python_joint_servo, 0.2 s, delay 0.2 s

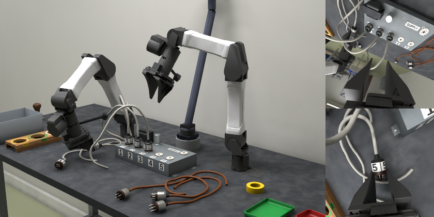R joints 10 30 92 78 90 29, 322 -233 38, -35 -6 -94, 30 94 -18, 31. L joints 73 1 77 82 116 73, 187 -1 248, 51 -19 -84, -1 97 -22, 39. Camera 1538 1267 692, -71 -65 -25, -67 74 -2
right.servo_j([0.173, 0.526, 1.606, 1.369, 1.575, 0.512])
right.gripper.move(0.031)
left.servo_j([1.282, 0.011, 1.335, 1.427, 2.019, 1.269])
left.gripper.move(0.039)

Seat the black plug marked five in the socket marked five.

right.servo_j([0.095, 0.425, 1.524, 1.415, 1.746, 0.281])
right.gripper.move(0.021)
